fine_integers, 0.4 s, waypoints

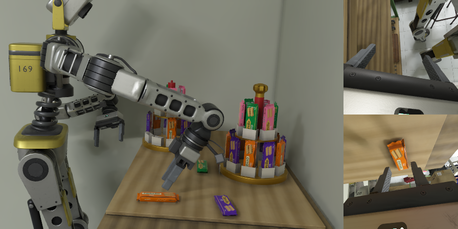R 355 -477 916, -50 8 -86, -16 -99 0, 46. L 212 113 858, -5 -62 -78, -82 47 -32, 110. Base. Camera 180 -1387 1292, 19 96 -20, 98 -19 4
35484,-47739,91640,-29834,2379,8032,4632,21168,11278,85812,12240,-23795,8002,11000,0,0,0

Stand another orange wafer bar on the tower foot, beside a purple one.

35293,-47750,87844,-29896,2398,7963,4632,21177,11272,85813,12241,-23795,8001,11000,2,1,4
